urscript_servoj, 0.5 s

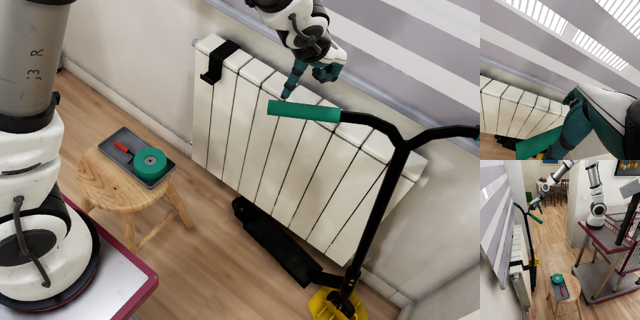R joints 23 15 5 120 16 8 -16, 809 -248 994, 2 5 -100, 96 -28 1, 72, tips 15 -13 123, 15 106 124, 6 44 74, -10 40 66. Camera 211 -449 1537, 53 28 -80, 60 -79 12
servoj([0.3969, 0.2636, 0.0898, 2.0976, 0.2840, 0.1318, -0.2833])
rq_move(63)
set_thumb([0.015, -0.013, 0.123])
set_index([0.015, 0.106, 0.124])
set_middle([0.006, 0.044, 0.074])
set_ring([-0.010, 0.040, 0.066])

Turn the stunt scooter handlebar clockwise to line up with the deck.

servoj([0.4477, 0.2963, 0.1347, 2.1346, 0.3019, 0.0611, -0.3055])
rq_move(64)
set_index([0.015, 0.106, 0.123])
set_middle([0.007, 0.043, 0.074])
set_ring([-0.010, 0.041, 0.065])
